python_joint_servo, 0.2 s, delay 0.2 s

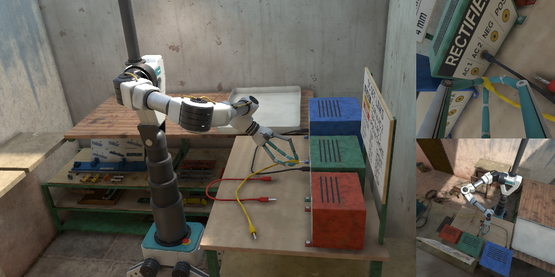R joints 89 36 -106 111 -149 69 92, 642 -85 55, 75 1 -66, -66 -2 -75, 15, tips 0 -12 197, 14 8 199, -12 8 199. Torso joints 393. Base. Camera 723 -1508 867, -26 86 -43, 96 24 -11
arm.servo_j([1.547, 0.636, -1.849, 1.941, -2.607, 1.205, 1.602])
arm.gripper.move(0.015)
arm.move_thumb(0.000, -0.012, 0.197)
arm.move_index(0.014, 0.008, 0.199)
arm.move_middle(-0.012, 0.008, 0.199)
torso.move(0.393)
base.move(0.000, 0.000, 0.000)

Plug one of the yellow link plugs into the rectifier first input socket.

arm.servo_j([1.555, 0.612, -1.850, 1.883, -2.586, 1.186, 1.596])
arm.gripper.move(0.014)
arm.move_thumb(0.000, 0.003, 0.192)
arm.move_index(-0.019, -0.004, 0.184)
arm.move_middle(0.019, -0.005, 0.185)
